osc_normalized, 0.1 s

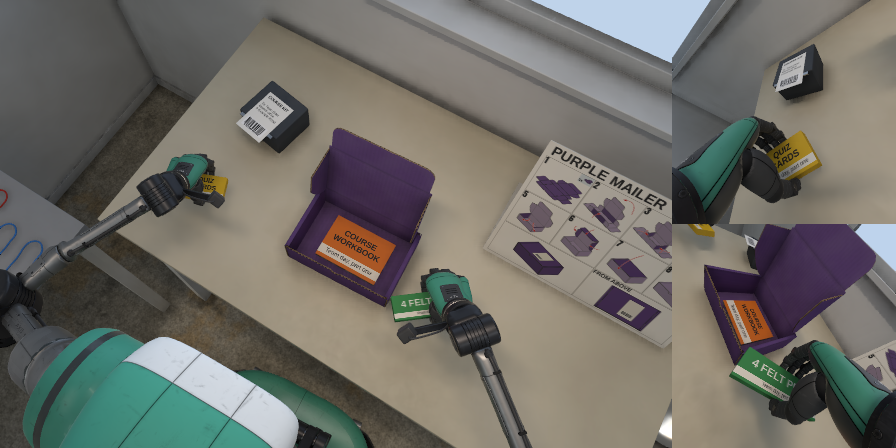R 456 -200 119, -5 1 -100, 84 55 -4, 45, tips 14 17 124, 21 77 125, 4 78 125, -13 78 122, -27 73 109. L 489 351 67, 3 1 -100, -96 -29 -3, 53, tips 15 -12 124, 21 -80 125, 4 -80 125, -12 -80 121, -27 -77 109. Base. Camera 161 -154 1197, 31 17 -93, 45 -89 -1

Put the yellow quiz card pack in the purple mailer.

[0.002, 0.142, 0.000, -0.004, 0.000, -0.100, 0.37, 0.000, 0.000, 0.000, 0.000, 0.000, 0.000, 0.000, 0.000, 0.000, 0.000, 0.000, 0.000, 0.000, 0.000, 0.000, 0.005, -0.055, 0.004, -0.003, 0.000, -0.111, 0.21, 0.000, 0.000, 0.000, 0.000, 0.000, 0.000, 0.000, 0.000, 0.000, 0.000, 0.000, 0.000, 0.000, 0.000, 0.000, 0.000, 0.000, 0.000]
